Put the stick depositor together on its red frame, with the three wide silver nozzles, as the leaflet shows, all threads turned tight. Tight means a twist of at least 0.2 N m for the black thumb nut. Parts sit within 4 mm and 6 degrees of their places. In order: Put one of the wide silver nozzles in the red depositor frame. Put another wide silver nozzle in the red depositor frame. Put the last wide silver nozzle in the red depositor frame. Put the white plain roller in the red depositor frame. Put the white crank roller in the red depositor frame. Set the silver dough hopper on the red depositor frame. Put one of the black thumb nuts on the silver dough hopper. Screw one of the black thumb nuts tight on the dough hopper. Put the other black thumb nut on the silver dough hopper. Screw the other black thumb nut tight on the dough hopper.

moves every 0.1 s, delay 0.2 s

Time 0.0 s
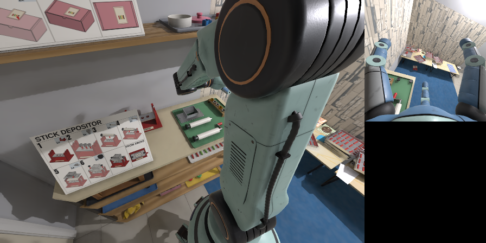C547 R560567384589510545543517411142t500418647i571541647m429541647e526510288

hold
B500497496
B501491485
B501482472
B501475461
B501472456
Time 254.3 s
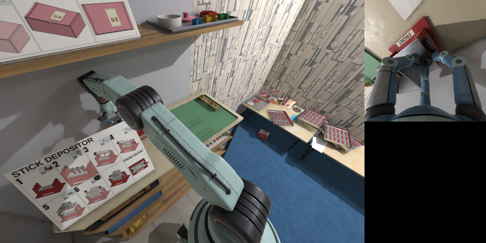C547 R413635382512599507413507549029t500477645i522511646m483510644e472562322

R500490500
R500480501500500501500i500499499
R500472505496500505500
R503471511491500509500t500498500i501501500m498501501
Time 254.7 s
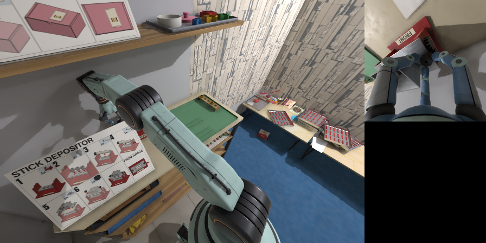C547 R413633381512599507412508546030t500477645i522511646m482511645e473561322

R515479521487499513500t500497501i501502501m497501502
R527489529486498516500m496502502
R537496535487498516500t500498501
R541499536490497515500
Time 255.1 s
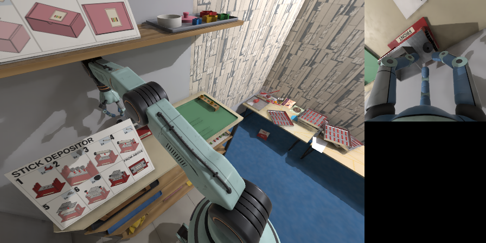C547 R416622386500600496411502545032t500476646i522512646m481512645e478561328

R544503536494495513500i500501500
R546505532498494511500
R550510527504494509500
R553513521510494507500
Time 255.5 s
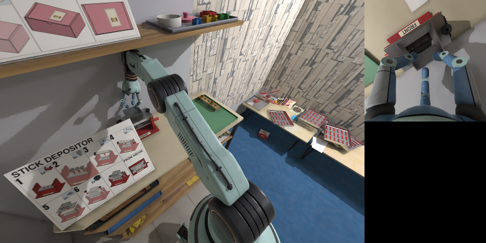C547 R433622401479596481409488540035t500474646i523513646m478513647e492561339

R555515517515493505500
R554515513516492504500
R555511503518490501500
R556506491519488497500
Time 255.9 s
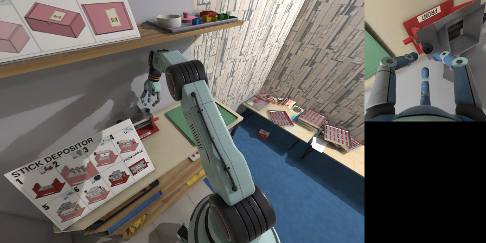C547 R455627412470595491408474528036t500474647i523513646m478513647e506548339

R550498474519486492500
R543492463517486488500
R537489459515486486500
R533490460513487485500
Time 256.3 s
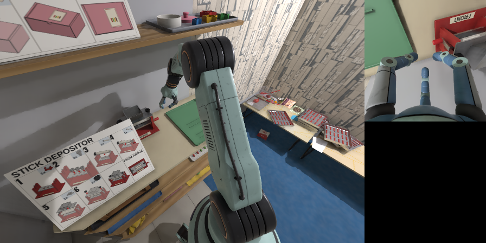C547 R479630409472595512404472504036t500474647i523513646m478513647e516531326

R524492469509491488500
R514495481505494492500
R506498492
hold
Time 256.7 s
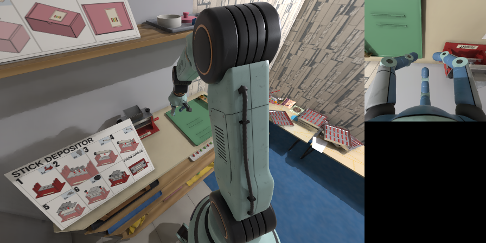C547 R494625394487595527402491483036t500474647i523513646m478513647e521517307

R500500500
hold
hold
hold
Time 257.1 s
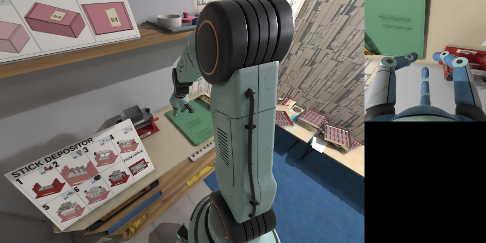C547 R495625391489595529402495480036t500474647i523513646m478513647e522516304

hold
hold
hold
hold
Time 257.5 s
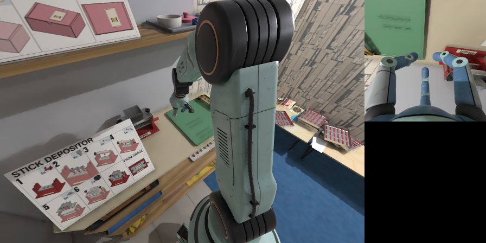C547 R495625391489595528402495480036t500474647i523513646m478513647e522516304

hold
hold
hold
hold
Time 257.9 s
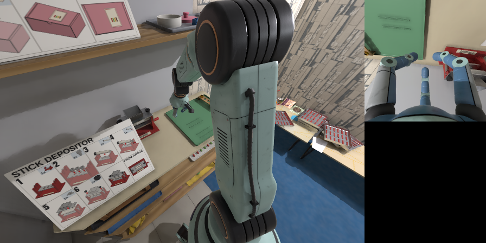C547 R495625391489595528402495480036t500474647i523513646m478513647e522516304

done
